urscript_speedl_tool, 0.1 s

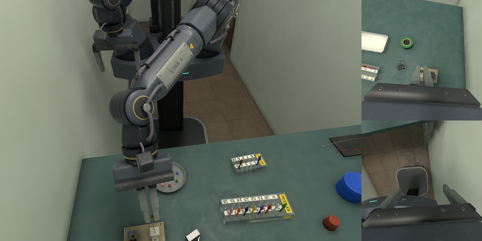R -206 413 663, 0 100 0, -100 0 -7, 110. L -61 463 187, 13 82 -56, -97 0 -23, 7. Camera 599, 0 71 70, 100 0 0

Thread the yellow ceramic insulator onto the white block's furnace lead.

speedl(in_tool([0.000, 0.000, 0.000, 0.00, 0.00, 0.00]), a=5) # right
rq_move(0) # right
speedl(in_tool([-0.041, 0.005, 0.020, 0.00, 0.00, 0.00]), a=5) # left
rq_move(245) # left
